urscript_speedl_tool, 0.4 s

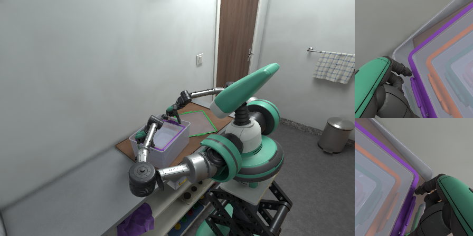R -71 709 1090, 2 100 4, -85 0 53, 61, tips 12 -5 125, 15 98 126, 6 45 63, -10 43 56, -22 42 51. L -220 714 853, -1 100 -2, 85 0 -53, 63, tips 13 6 124, 14 -100 126, 7 -45 63, -10 -43 55, -22 -41 50. Base. Camera 866, -3 54 84, 100 6 0

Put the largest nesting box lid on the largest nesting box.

speedl(in_tool([-0.003, 0.000, -0.088, 0.00, 0.00, -0.01]), a=5) # right
rq_move(88) # right
set_thumb([0.004, -0.006, 0.000]) # right
set_index([-0.003, 0.001, 0.001]) # right
set_middle([0.000, -0.005, 0.018]) # right
set_ring([0.000, -0.006, 0.016]) # right
set_little([-0.001, -0.003, 0.010]) # right
speedl(in_tool([-0.002, 0.001, -0.089, 0.00, 0.00, 0.00]), a=5) # left
rq_move(83) # left
set_thumb([-0.001, 0.005, 0.000]) # left
set_index([0.000, 0.004, 0.000]) # left
set_middle([0.000, 0.000, 0.015]) # left
set_ring([0.001, 0.001, 0.009]) # left
set_little([0.002, 0.005, 0.013]) # left
set_base([0.000, 0.000, 0.000])
